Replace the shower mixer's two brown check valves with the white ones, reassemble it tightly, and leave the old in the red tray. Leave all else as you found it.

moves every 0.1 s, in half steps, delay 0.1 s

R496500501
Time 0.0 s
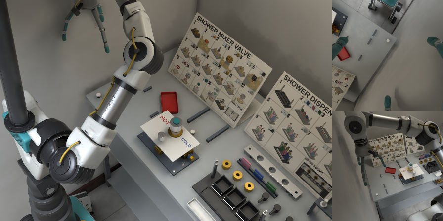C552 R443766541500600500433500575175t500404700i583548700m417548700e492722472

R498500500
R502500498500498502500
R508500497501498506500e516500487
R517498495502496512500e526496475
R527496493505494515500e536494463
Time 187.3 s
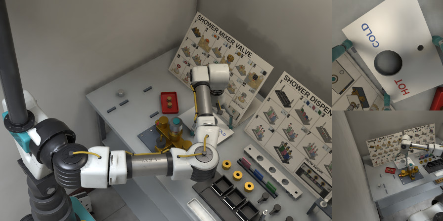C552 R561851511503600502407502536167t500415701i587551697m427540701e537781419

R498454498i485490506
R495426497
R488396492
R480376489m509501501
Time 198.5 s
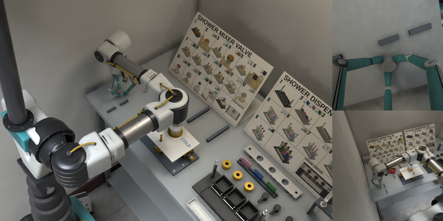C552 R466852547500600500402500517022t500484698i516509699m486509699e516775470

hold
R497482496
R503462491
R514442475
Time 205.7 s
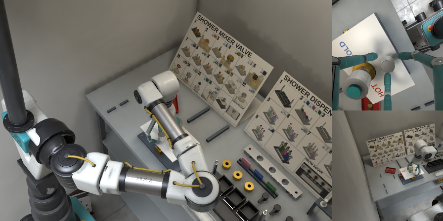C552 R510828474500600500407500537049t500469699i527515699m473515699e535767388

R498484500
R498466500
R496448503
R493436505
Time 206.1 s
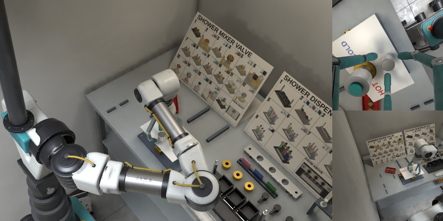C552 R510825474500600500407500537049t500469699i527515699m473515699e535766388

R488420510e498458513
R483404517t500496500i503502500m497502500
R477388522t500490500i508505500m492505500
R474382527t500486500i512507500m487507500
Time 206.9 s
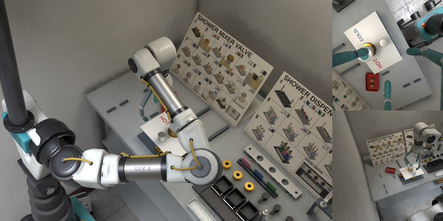C552 R505794481500600500407500537097t500445699i547528699m453528699e534748399

R488474510e494478503
hold
hold
hold
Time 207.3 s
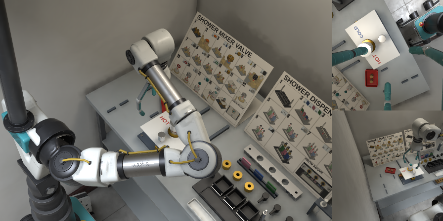C552 R503791482500600500407500537100t500444699i549528699m451528699e533745400

R496500501
hold
hold
hold
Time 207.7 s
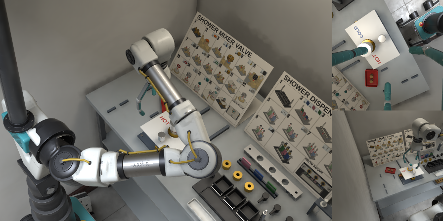C552 R503791482500600500407500537100t500444699i549528699m451528699e533745400

hold
hold
hold
hold
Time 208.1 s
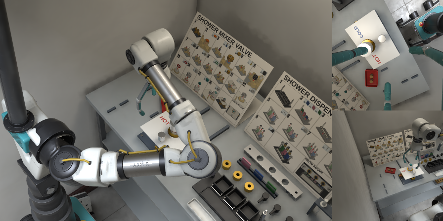C552 R503791482500600500407500537100t500444699i549528699m451528699e533745400

hold
hold
hold
hold
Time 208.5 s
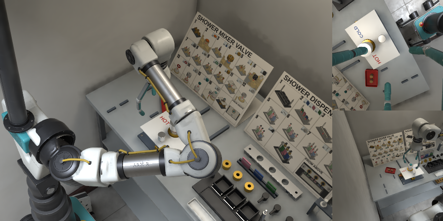C552 R503791482500600500407500537100t500444699i549528699m451528699e533745400

hold
hold
hold
hold
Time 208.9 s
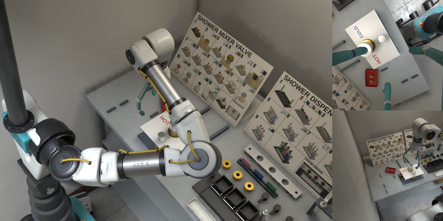C552 R503791482500600500407500537100t500444699i549528699m451528699e533745400

done
